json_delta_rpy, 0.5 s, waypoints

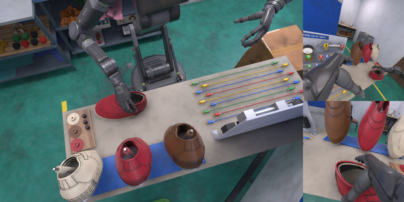R 406 -292 84, 10 40 -91, 97 -22 0, 96, tips 15 -23 118, 21 115 120, 4 117 119, -13 117 116, -28 114 95. L 390 217 379, -19 -83 -53, -96 26 -7, 96, tips 16 12 123, 21 -102 125, 3 -106 126, -13 -107 122, -27 -102 104. Base. Camera 808 -312 993, -37 10 -92, 33 94 -2

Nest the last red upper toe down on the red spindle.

{"right": {"position": {"x": -0.5, "y": 0.7, "z": -4.7}, "rotation": {"roll": 0.0, "pitch": 0.0, "yaw": -0.2}, "thumb": {"thumb_x": -0.1, "thumb_y": 6.3, "thumb_z": 3.4}, "index": {"index_x": 0.0, "index_y": -9.8, "index_z": 4.4}, "middle": {"middle_x": 0.0, "middle_y": -9.6, "middle_z": 6.0}, "ring": {"ring_x": 0.1, "ring_y": -9.5, "ring_z": 5.5}, "little": {"little_x": 0.0, "little_y": -10.6, "little_z": 7.6}}, "left": {"position": {"x": -0.1, "y": 0.0, "z": 0.0}, "thumb": {"thumb_x": -0.4, "thumb_y": -0.6, "thumb_z": 0.4}, "index": {"index_x": 0.3, "index_y": -3.2, "index_z": -0.7}, "middle": {"middle_x": 0.0, "middle_y": -0.2, "middle_z": 0.0}, "ring": {"ring_x": 0.2, "ring_y": 0.9, "ring_z": -0.1}, "little": {"little_x": -0.6, "little_y": -2.8, "little_z": -1.8}}, "base": {"forward": 0.0, "left": 0.1, "turn_left": 0.0}}
